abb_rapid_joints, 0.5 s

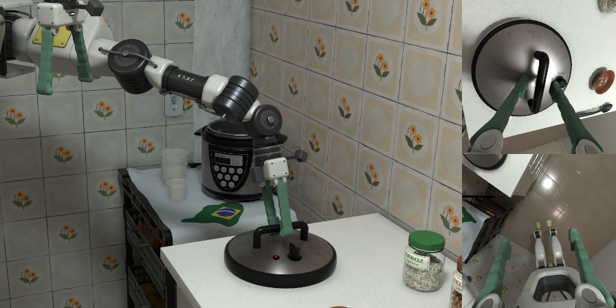R joints 165 -3 -110 92 -63 54 -172, 433 25 424, 0 0 -100, 0 -100 0, 124. L joints 107 3 -137 16 -41 44 -3, 834 250 80, 28 -19 -94, 65 -68 34, 47. Torso joints 524. Camera 1257 -1076 706, -36 88 -31, 92 39 2
T_ROB_R: MoveAbsJ [165.3,-2.7,-110.5,92.1,-63.0,53.8,-172.1], vmax, fine, tool0;
T_ROB_R: g_MoveTo 124.0;
T_ROB_L: MoveAbsJ [106.9,2.6,-136.8,16.0,-41.4,43.8,-3.2], vmax, fine, tool0;
T_ROB_L: g_MoveTo 47.4;
Set_torso [524.1];

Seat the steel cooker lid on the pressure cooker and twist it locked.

T_ROB_L: MoveAbsJ [106.6,2.6,-136.7,15.9,-41.1,43.5,-3.0], vmax, fine, tool0;
T_ROB_L: g_MoveTo 7.4;
